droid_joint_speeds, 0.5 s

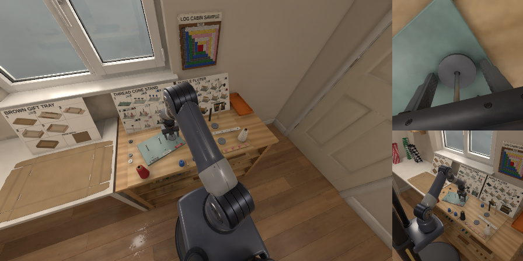R joints -13 63 70 0 47 13, 585 124 785, 1 0 -100, 0 -100 0, 70. Torso joints 513. Base. Camera 14 131 1533, 60 -19 -78, -31 -95 0

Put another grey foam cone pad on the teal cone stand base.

[0.02, -0.27, 0.04, 0.00, 0.22, -0.02, 0.36, 0.000, 0.000, 0.000, 0.000]
